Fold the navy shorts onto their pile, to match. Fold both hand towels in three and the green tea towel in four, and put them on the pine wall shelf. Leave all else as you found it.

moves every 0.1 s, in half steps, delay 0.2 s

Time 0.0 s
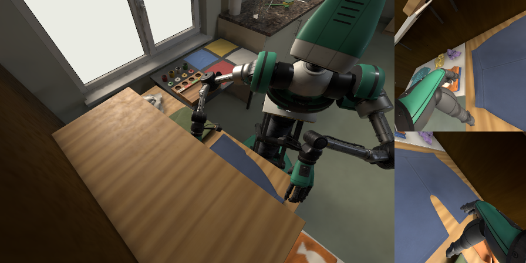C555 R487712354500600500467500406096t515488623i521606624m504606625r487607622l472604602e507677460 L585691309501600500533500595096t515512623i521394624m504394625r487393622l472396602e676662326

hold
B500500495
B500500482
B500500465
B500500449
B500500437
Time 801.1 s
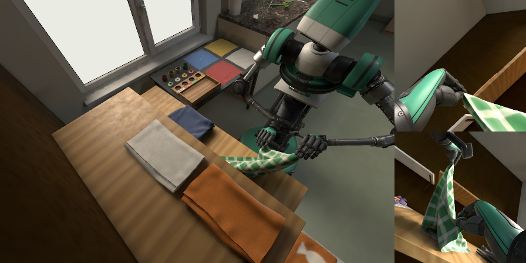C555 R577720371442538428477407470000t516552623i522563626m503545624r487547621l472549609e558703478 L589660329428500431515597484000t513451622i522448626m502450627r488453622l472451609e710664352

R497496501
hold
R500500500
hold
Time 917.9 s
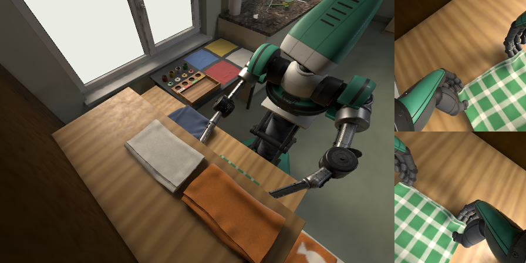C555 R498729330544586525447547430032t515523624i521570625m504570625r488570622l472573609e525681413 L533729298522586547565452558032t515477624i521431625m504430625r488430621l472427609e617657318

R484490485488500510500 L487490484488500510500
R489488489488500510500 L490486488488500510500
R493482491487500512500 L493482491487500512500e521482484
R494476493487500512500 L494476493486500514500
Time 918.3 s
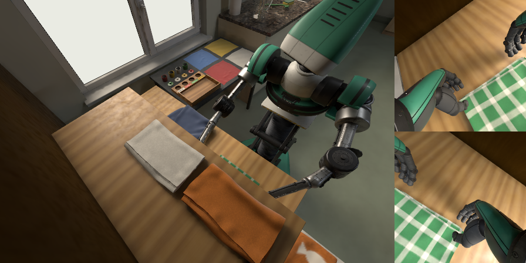C555 R495728327538590519445539426032t515523624i521570625m504570625r488570622l472573609e525682414 L531728295516590540568460561032t515477624i521431625m504430625r488430621l472427609e618656317

R497474497487500512500 L496474494489500513500
R498474499490500509500 L496474499490500509500
R500480500493502506500 L498478499493500508500
R498484499494500504500 L500484500
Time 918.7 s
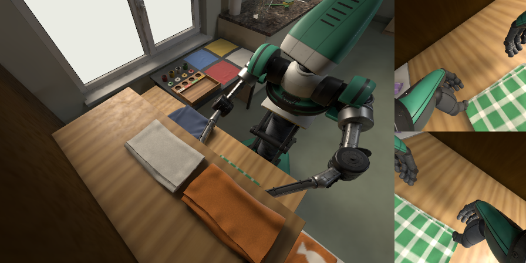C555 R494723326531594511442528423032t515523624i521570625m504570625r488570622l472573609e524685418 L529723293509594532571471564032t515477624i521431625m504430625r488430621l472427609e623652314

R500490500497500503500 L502492501499500504500
hold
hold
hold
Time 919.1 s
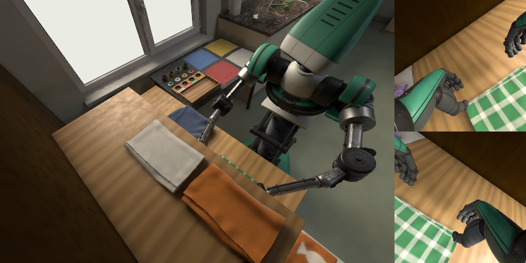C555 R494721326529595508441524423032t515523624i521570625m504570625r488570622l472573609e523686419 L529721293506595530572475565032t515477624i521431625m504430625r488430621l472427609e626651313

R507500509497500501500t500496500i500504500m500504500r500504500l500504500 L505498508497500501500t500503500i500496500m500497500r500497500l500497500
R517498517495500502500t500491500i500510500m500510500r500510500l501508500 L515496518495500502500t500508500i500491500m500491500r500491500l500491500
R527496531493500506500t500488500i500513500m500512500r500512500l501510500 L526494529493500506500t500512500i500487500m500488500r500487500l500488500
R535494539491498507500 L535494539493500508500
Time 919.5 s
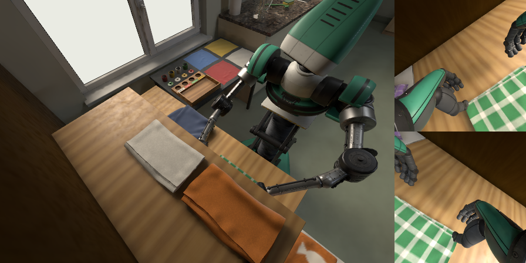C555 R495721327528596507441523423039t515520624i521574625m504574625r488574622l472576609e523688422 L530721295505596528572477565038t515479624i521427625m504427625r487426621l472424609e628651312

R543496550488498508500l500504500 L544498548492500510500e558482481
R548498554488498508500l499503500 L545498555489502511500e561482485
R551498558488498508500r500501500 L548498559489502513500l500499500e562488487
R552500556489498507500 L548500559491502512500
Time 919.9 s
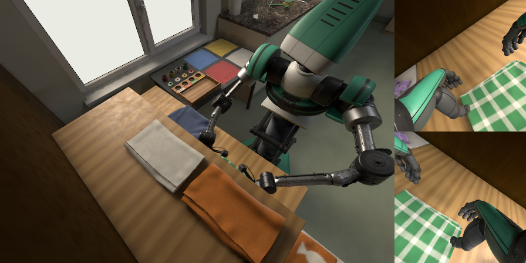C555 R503720336522598499440513421057t515511624i521583625m504583625r488583622l473584609e525697436 L538720304498598522574486566056t515489624i521417625m504417625r487416621l472415609e639647308

R554504556491500507500 L548504559492500510500
R554508556493500506500 L548510559493500506500
R552512556493500506500e513514573 L549514557493500506500
R551514553493500506500 L549516557493500506500
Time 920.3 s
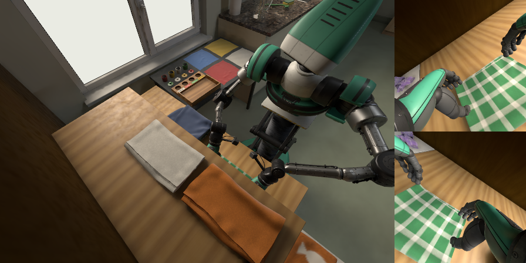C555 R513721347516598492440503420057t515511624i521583625m504583625r487583622l472585609e528703451 L547721315491598515574496567057t515489624i521417625m504417625r487416621l472414609e650648307

R549518551493500506500 L546520554493500506500e532514501
R545522547493498506500 L544524548493500506500e525514501
R537530539496498505500 L537532539494502504500
R530536533497500503500 L530536533495500502500
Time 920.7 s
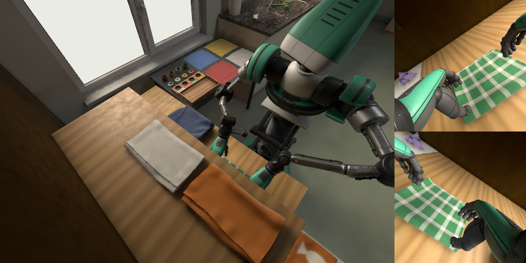C555 R524725358511598486440495420057t515511624i521583625m504583625r487583622l472585609e532705466 L558725327485598510574504567057t515489624i521417625m504417625r487416621l472414609e657651307

R521532523 L521532523497500501500
R515524516497500501500 L515524516499500502500
R508512507 L508514507
R503506503
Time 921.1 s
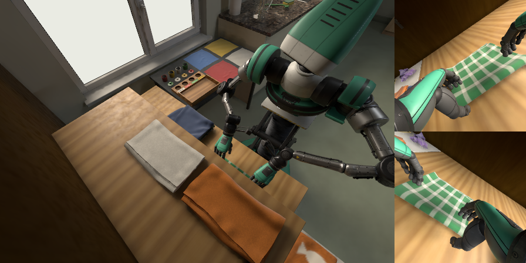C555 R528731362510598484440493420057t515511624i521583625m504583625r487583622l472585609e535705474 L561731331484598508574506566057t515489624i521417625m504417625r487416621l472414609e659655307

hold
hold
hold
R500498500
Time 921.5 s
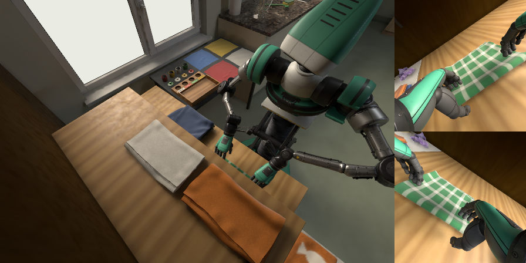C555 R528732363510598484440493420057t515511624i521583625m504583625r487583622l472585609e536705474 L562732332484598508575506566057t515489624i521417625m504417625r487416621l472414609e659656307

R500500500 L500502500
R500506500 L500506500
R500510500 L500510500
R500512500 L500512500
R500510500 L500512500
R500508500 L500510500
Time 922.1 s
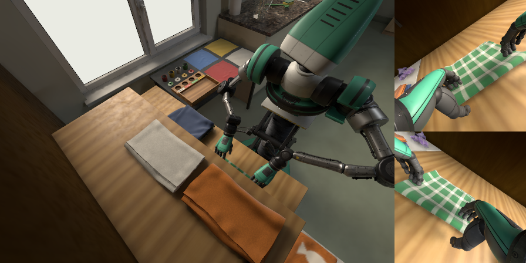C555 R528733363510598484440493420057t515511624i521583625m504583625r487583622l472585609e536706475 L562733331484598508575506566057t515489624i521417625m504417625r487416621l472414609e659657307

R500506500 L500506500
L500504500
R500502500 L502504501
R500502500 L501504503
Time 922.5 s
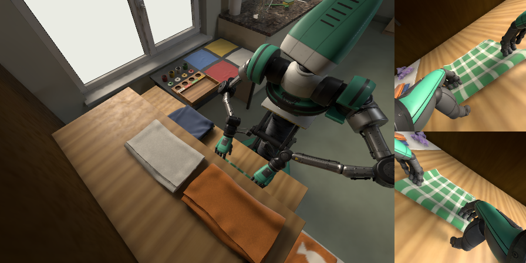C555 R528735363510598484440493420057t515511624i521583625m504583625r487583622l472585609e536706475 L562735331484598508575506566057t515489624i521417625m504417625r487416621l472414609e659658307

L500504500
R500502500
R500502500 L500502500
L499504502
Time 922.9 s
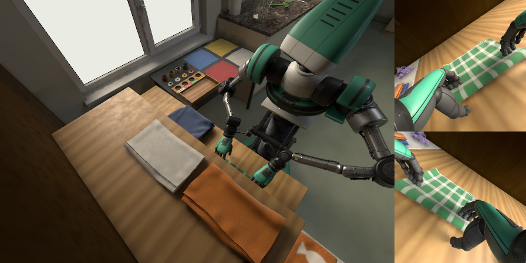C555 R528735363510598484440493420057t515511624i521583625m504583625r487583622l472585609e537706475 L562736331484598508575506566057t515489624i521417625m504417625r487416621l472414609e659658308

R500502500 L500504500
R500502500 L500502500
hold
hold
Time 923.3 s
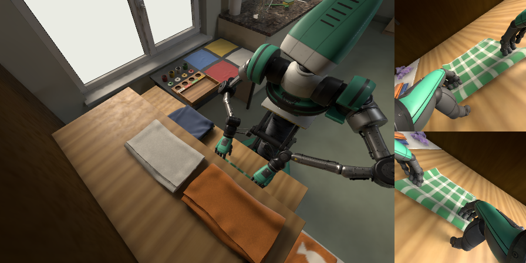C555 R528736363510598484440493420057t515511624i521583625m504583625r487583622l472585609e537706475 L562736331484598508575507566057t515489624i521417625m504417625r487416621l472414609e658659308

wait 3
R500500500503500499500 L500500500501500498500
R500500500503500497500 L500500500503500497500
R498498499503500497500 L499500497503500497500
R498498499503500497500 L499500497503502497500
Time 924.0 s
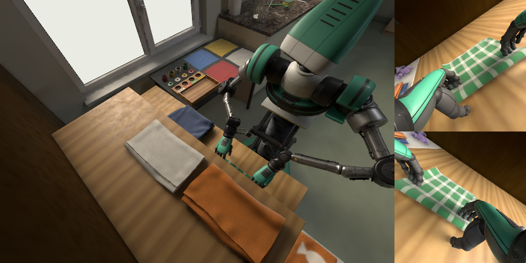C555 R528736363510598485440495420057t515511624i521583625m504583625r487584622l472585609e536706474 L562737332485598509575505566057t515489624i521417625m504417625r487416621l472414609e658658308

R500500500506500496500 L498500499503502497500
R500500500506500496500 L500500500503500497500
R498500499504500495500 L500500500503500497500
R498500499503500497500 L501500498504500495500m500499501
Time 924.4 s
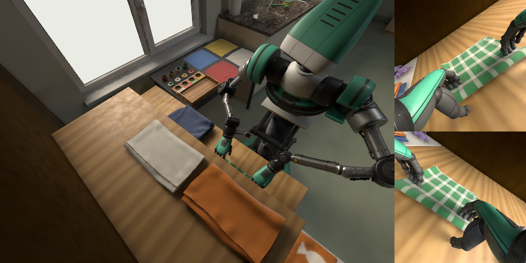C555 R528736363513599489440499420057t515511624i521583625m504583625r488584622l472585609e536706473 L562737331487599511575502566057t515489624i521417625m504417625r487416621l472414609e658658307

hold
R500500500503500499500 L500502500503500499500
Rm500500501 L500502500503500499500
R500500500500500500500 L500500500500500500500
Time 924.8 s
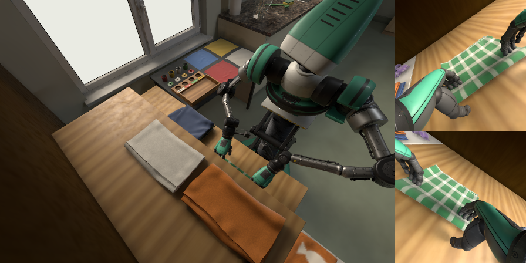C555 R528736363514599490440501420057t515511624i521583625m504583625r488584622l472585609e535706472 L562736331489599513575500566057t515489624i521417625m504417625r487416621l472414609e658657307

hold
hold
hold
hold
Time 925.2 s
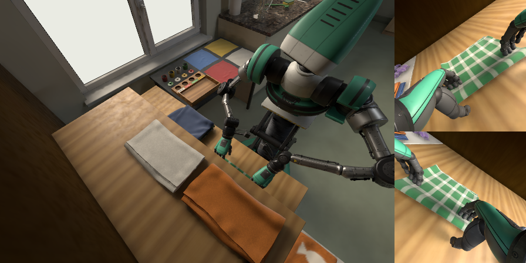C555 R528736363514599490440501420058t515511624i521583625m504583626r488584622l472585609e535706472 L562736331489599513575500566057t515489624i521417625m504417625r487416621l472414609e658657307

Rm500501500r500499500
hold
Rm499501500 B496500500
B484500500
B469500500
L507500509 B455500500
Rm500499500 B445500501
Rm500498500 Lm500502500 B439500501
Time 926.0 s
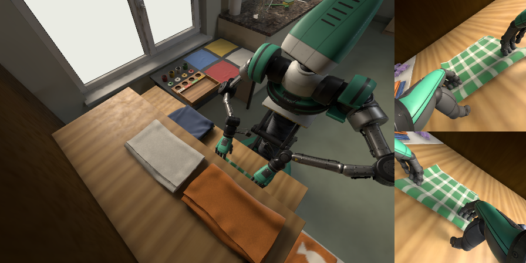C555 R532736368514599490440501420058t515511624i521583625m504585625r488584622l472585609e542706480 L566736336489599513575500566058t515489624i521417625m504415625r487416621l472414609e665657315

Lm500503500 B439500500
Rr499500499 B445500500
B454499500
Rm501499500 B467499500
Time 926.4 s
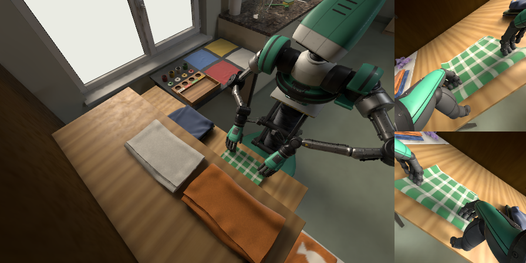C555 R550736387514599490440500420058t515511624i521583625m504583625r488583622l472585609e559706497 L584736355489599513575500566058t515489624i521417625m504416626r487416621l472414609e681657333

Rr501500501 B483500500
hold
hold
Lm500499500
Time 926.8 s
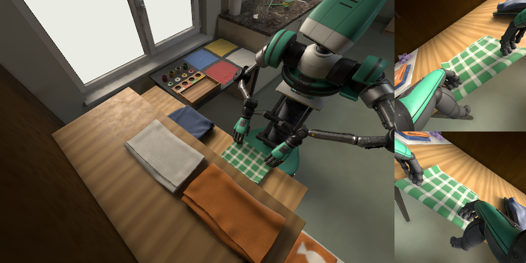C555 R558735395514599490440500420057t515511624i521583625m504583625r487583621l472585609e565706504 L592736364489599513575500566057t515489624i521417625m504418626r487416621l472414609e687657339

Rm499502500r500501500
hold
Rr499501500 Lm499497500
hold
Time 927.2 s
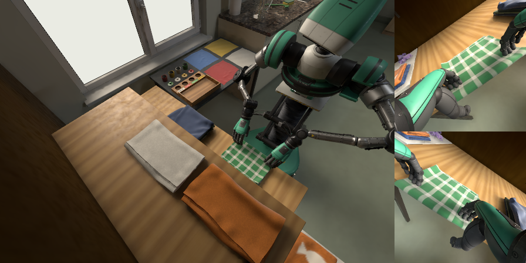C555 R557736395514599490440500420057t515511624i521583625m504583625r488583622l472585609e565706504 L591736363489599513575500566057t515489624i521417625m504418625r487416621l472414609e687657339

hold
hold
hold
R500500500e482488502 L500500500
Rr500501499e460472504
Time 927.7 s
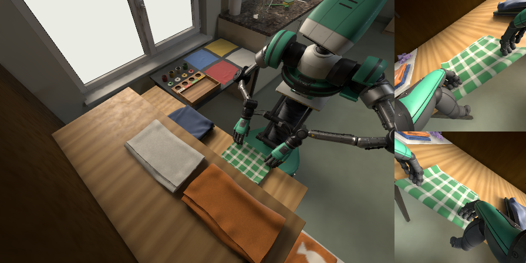C555 R557736395514599490440501420058t515511624i521583625m504583625r487583622l472585609e565706503 L591736363489599513575500566057t515489624i521417625m504417625r487416621l472414609e687657339

R501500498e449460504
Rm501501501e450458503
R502500501497500501500e464466506 L500500500497500501500m501499500
R501502503495500502500r500500501 L502502501496500505500
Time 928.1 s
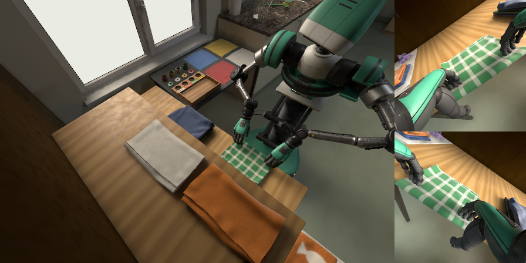C555 R557736394514599490440500420058t515511624i521583625m504583625r487584621l472585609e556699504 L591736363489599513575500566057t515489624i521417625m504416625r487416621l472414609e687657339

R501504503491500507500r500499501 L501504503493500508500m501500501
R503506503488500510500 L501506503487500512500
R503510503484500515500 L503508503484500515500m500500501
R503512503480500518500 L503512503480500518500
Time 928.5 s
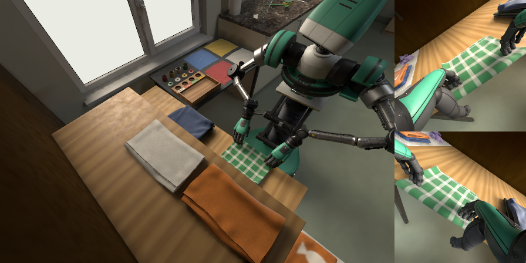C555 R557736395510598486440495420058t515511624i521583625m504583626r487584622l472585609e555697507 L591737363485598509575505566057t515489624i521417625m505416625r487416621l472414609e688659340

R503512503478500519500m499500499 L504512501480500518500
R503512503478502519500 L503512503480500520500m499500500
R501510503478502519500 L503512503480500520500
R501510503480500520500 L503514503480500520500e499528508
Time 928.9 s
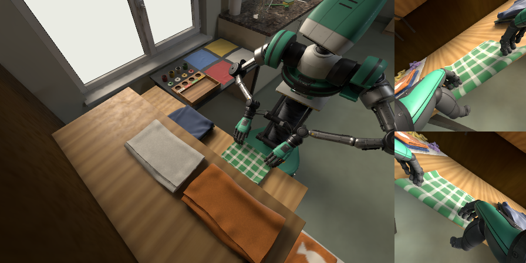C555 R557738395498596472442476422058t515511624i521583625m504583625r487583622l472585609e559698514 L591738363473596496573523564057t515489624i521417625m505417626r487416621l472414609e690665341

R501510503480500520500 L503512503480500520500e497526507
R502510501478500519500 L503512503478500519500e496528509
R500510500478502519500 L502512501478500519500m500500499e496530511
R499510502478502519500 L502512501480500520500e493530512
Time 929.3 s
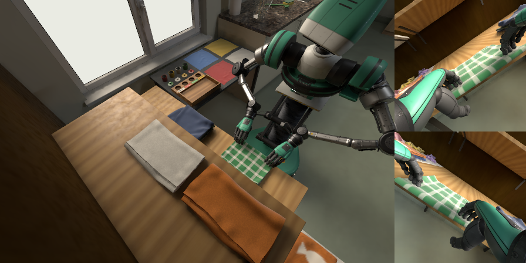C555 R557740395484589457448455428058t515511624i521583625m504583625r487583622l472585609e566701519 L591741363458589480568545558057t515489624i521417625m504417626r487416621l472414609e690671343

R501510503478500519500 L501512503480500520500e493530512
R499508502478500519500 L501510503480500520500e489530513
R499510502479502522500e555518506 L502510501480498520500
R497512501479502522500 L500512500480500520500
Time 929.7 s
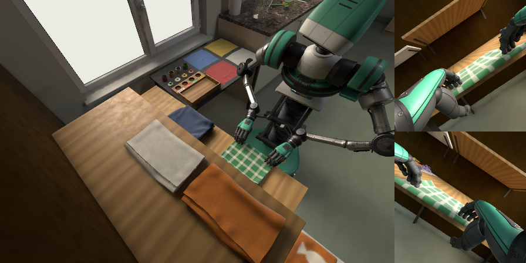C555 R557742395474580445454440435058t515511624i521583625m504583625r487583622l472585609e577705522 L591742363448580469562560551057t515489624i521417625m504417625r487416621l472414609e689677345

R498510499480500520500e527512495 L500510500478500519500
R498510499478500519500e504508491 L500512500478500519500
R499508497478500519500 L498510499478500519500
R499508497477500521500 L498510499480500520500
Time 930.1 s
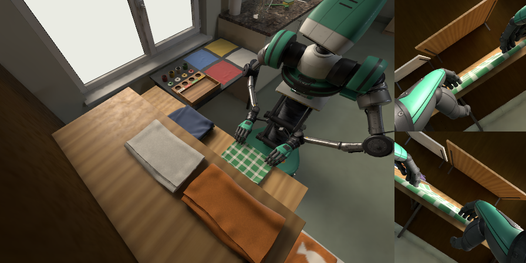C555 R557744394463567435463426444058t515511624i521583625m504583625r487583622l472585609e583707522 L591744363438566458552575541057t515489624i521417625m504417625r487416621l472414609e686683348

R499508497478500519500 L499510497480500520500
R498508499478500519500 L499510497480498520500
R498508499480500520500 L499508497478498519500
R499508497480500520500 L497508497478500519500
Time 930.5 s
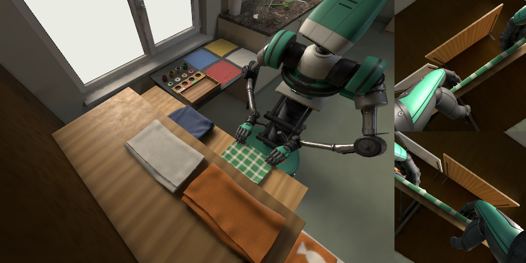C555 R556745394455550426474413457058t515511624i521583625m504583625r487583622l472585609e580708517 L590745362430550450541587529057t515489624i521417625m504417625r487416621l472414609e682689352

R497508497480500518500 L497508497480500518500
R497506497481500516500 L498506499483500517500
R497506497486500514500 L498504499486500514500
R499504497490500509500 L498502499490500509500e497518518
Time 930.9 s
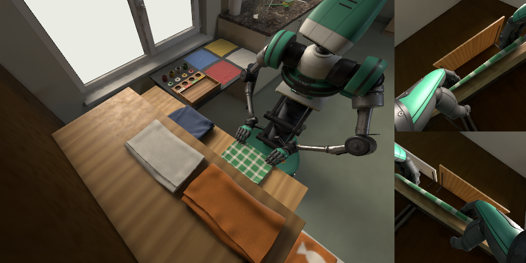C555 R556746393450532420487405470058t515511624i521583625m504583625r487583622l472585609e578710511 L590746362424532443528595516057t515489624i521417625m504417625r487416621l472414609e678694357

R500502500494500504500 L499502497493500506500
hold
R500500500
hold
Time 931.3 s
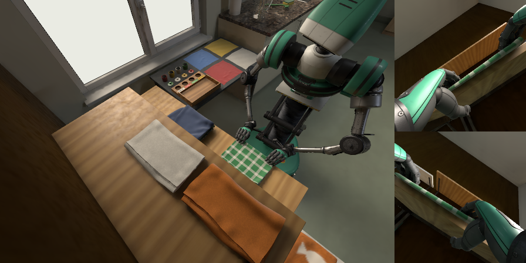C555 R555746393448524418492403477058t515511624i521583625m504583625r487583622l472585609e578711508 L589747361422523442522597509057t515489624i521417625m504417625r487416621l472414609e678697359

hold
R500500500
R500502500
R500504500
L502502501501498498500
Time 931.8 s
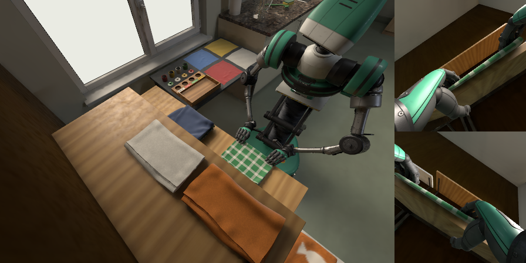C555 R555746393448524418492403476058t515511624i521583625m504583625r487583622l472585609e578711508 L589747361422523442522597509057t515489624i521417625m504417625r487416621l472414609e678697359

R501502503499502502500
R503502503 L503500503
R505502504500500500500 L504500506m500500501
R504500506 L506500507i500502500
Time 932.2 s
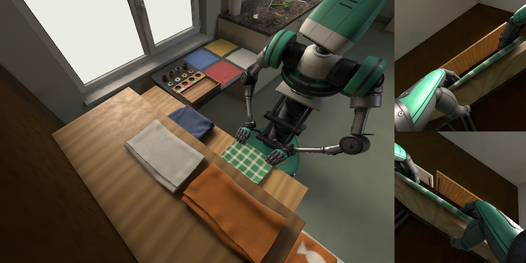C555 R555747393447523418493403477058t515511624i521583625m504583625r487583622l472585609e579712508 L589747361423524441523597510058t515489624i521416625m504417625r487416621l472414609e678697359

R504498506 L504500506
R504498506 L505500504m500501500
hold
hold
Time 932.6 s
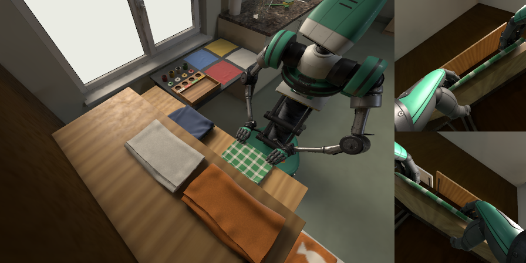C555 R556747394448524418493403477058t515511624i521583625m504584625r487583622l472585609e579711509 L590747362423524441523597510058t515489624i521416625m504416626r487416621l472414609e678697360

hold
Li500502500
hold
Li500503500
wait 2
R500498500 L500498500
R501494498 L500494500
R501490498 L500490500
R499488497 L498488499499502502500
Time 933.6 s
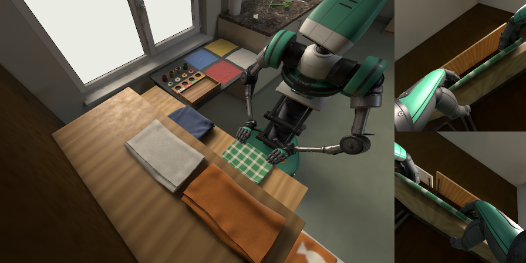C555 R556747394448524418493403477058t515511624i521583625m504584625r487583622l472585609e579711509 L591747362423524441523597510057t515489624i521417625m504417626r487416621l472414609e679697359

R497492497 L495490496i500499500
R494496493 L494494493
R491498490 L491498490
R489500489 L490500488i500499500
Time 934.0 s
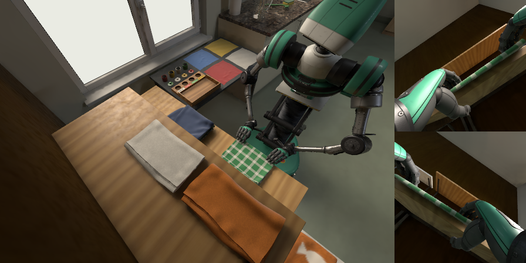C555 R556745393448524418493403477058t515511624i521583625m504584625r487583622l472585609e578711509 L590745362422524442523597509056t515489624i521419625m504417626r487416621l472414609e679696358

R489500489 L490500488
R491502490 L491500490
R494504493 L493504495
R498506495 L495508496
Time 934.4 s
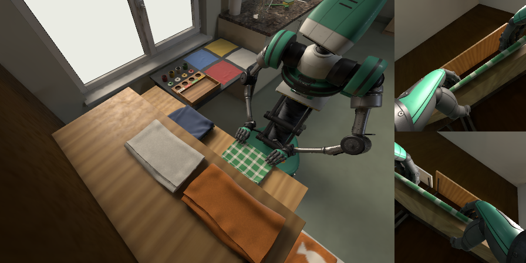C555 R554745391448524418493403477058t515511624i521583625m504584625r487583622l472585609e578711507 L588745360422523442522597509057t515489624i521417625m504417626r487416621l472414609e678696358

R499510497 L499510497
R498512499 L498510499
R500510500 L500510500
R500508500 L500508500
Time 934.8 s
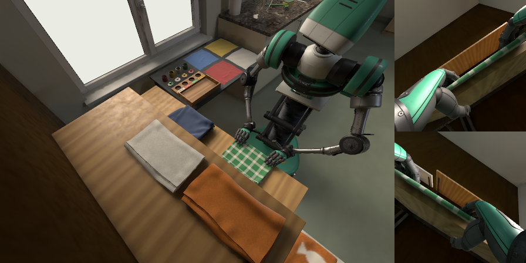C555 R553747390448523418493403477058t515511624i521583625m504584625r487583622l472585609e578712505 L587747359422523442522597509057t515489624i521417625m504417626r487416621l472414609e677697359

R500506500 L500506500
Ri500499501m501498501
Ri500498501 Li500503500
Ri499497501r501499500 Li500504500
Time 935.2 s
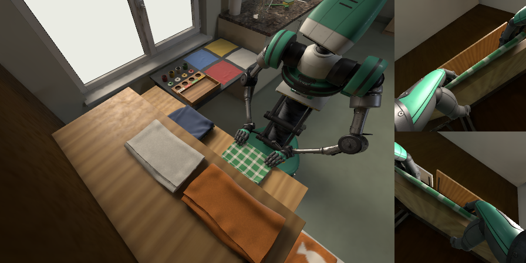C555 R553748390448523418493403477059t515511624i521585625m504585625r487584622l472585609e578712505 L587748359422523442522597509059t515489624i521415625m504415626r487416621l472414609e677697360

Rm500497500 Lm500503499
Ri499496500 Li500505500
Rm500496499
Ri500496499r500499499 Li500506500m501504499
Lm501504500
R500504500i500496499 L502504501
R501504503 Li500506500m500504500
R502504505i500496500m500496500 L503504503
R506504507503500499500 L504504506i499507500
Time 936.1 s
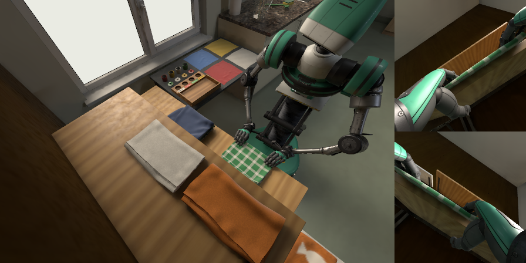C555 R553748390448523418493403477058t515511624i521584625m504584625r488584621l472585609e578712505 L587747359422523442522597509059t515489624i521415625m504416625r487416621l472414609e677697360

R508504507i500495500r499499501 L508506507m500505499
R507504509 L509506510501500498500
R507504509 L509506510i500508500
R507504509r500499500 L509506510501500496500
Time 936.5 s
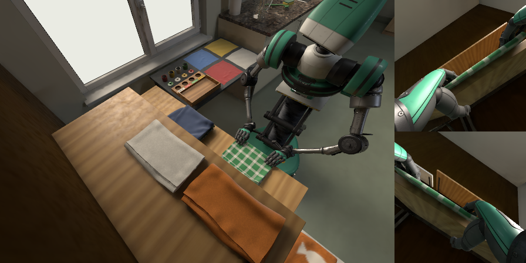C555 R555748392448524418493403477058t515511624i521584625m504584626r487584622l472585609e578712506 L588747360422523442522597509059t515489624i521415625m504416625r487416621l472414609e677697360

R505506508m501495499 L510506508i500509500
R505506508 L508506507m500506499
Ri500494500 L506506507
R504504506m500495499 L505506504i500510500
